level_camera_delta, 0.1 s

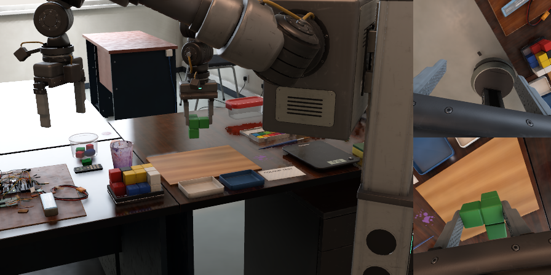R -29 461 1533, 0 100 0, -99 0 -13, 60. L -319 318 1114, 0 100 0, 41 0 91, 110. Base. Camera 621, 0 32 95, 100 1 0

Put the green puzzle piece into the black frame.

R464493456500494500490 L500500500 B500500500
